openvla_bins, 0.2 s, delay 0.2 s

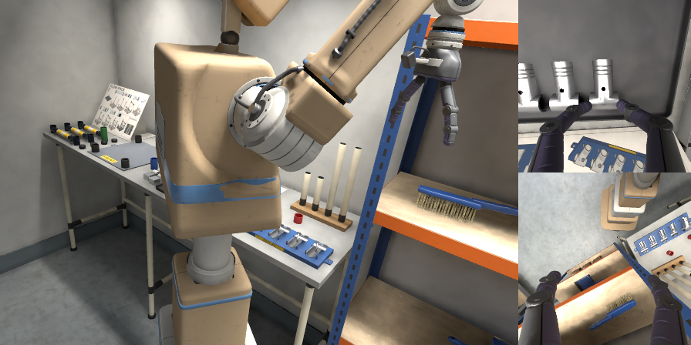R 321 -92 658, -11 92 39, -34 -40 85, 126, tips 0 -74 146, 0 74 147. L -249 29 1496, -11 92 38, -79 -31 52, 36, tips 0 26 146, 0 -27 146. Base. Camera 670, 10 -92 -39

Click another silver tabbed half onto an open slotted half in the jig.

128 128 128 128 128 128 255 128 128 128 128 128 128 128 127 128 128 128 128 28 128 126 128 128 130 127 128 128 128
